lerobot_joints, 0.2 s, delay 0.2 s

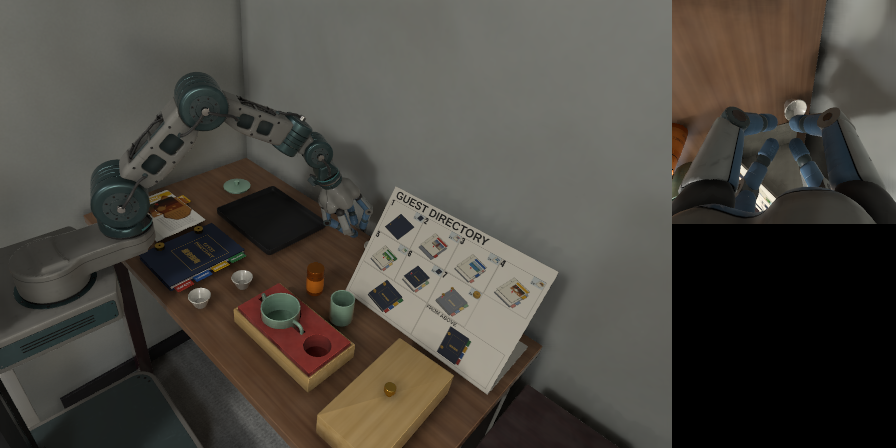R joints 1 18 37 89 5 28 22, 738 -210 893, 38 -22 -90, 62 -66 42, 29, tips 0 -25 157, 23 0 157, 0 23 157, -23 0 156. Torso joints 568. Base. Camera -27 -922 1651, 57 58 -59, 75 -66 7
{"j1.pos": 0.8, "j2.pos": 18.5, "j3.pos": 37.0, "j4.pos": 89.0, "j5.pos": 5.1, "j6.pos": 28.1, "j7.pos": 22.3, "grip.pos": 18, "thumb_x.pos": 0.0, "thumb_y.pos": -25.2, "thumb_z.pos": 157.0, "index_x.pos": 23.3, "index_y.pos": 0.0, "index_z.pos": 156.7, "middle_x.pos": 0.0, "middle_y.pos": 23.2, "middle_z.pos": 156.7, "ring_x.pos": -23.4, "ring_y.pos": 0.0, "ring_z.pos": 156.3, "t1.pos": 568.1, "forward.pos": 0.0, "left.pos": 0.0, "turn_left.pos": 0.0}

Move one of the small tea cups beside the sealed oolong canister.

{"j1.pos": 2.1, "j2.pos": 12.6, "j3.pos": 49.4, "j4.pos": 71.9, "j5.pos": 11.6, "j6.pos": 37.9, "j7.pos": 16.6, "grip.pos": 21, "thumb_x.pos": 0.0, "thumb_y.pos": -26.6, "thumb_z.pos": 157.7, "index_x.pos": 26.2, "index_y.pos": 0.0, "index_z.pos": 157.9, "middle_x.pos": 0.0, "middle_y.pos": 26.1, "middle_z.pos": 157.9, "ring_x.pos": -26.4, "ring_y.pos": 0.0, "ring_z.pos": 157.6, "t1.pos": 568.1, "forward.pos": 0.2, "left.pos": 0.0, "turn_left.pos": 0.0}
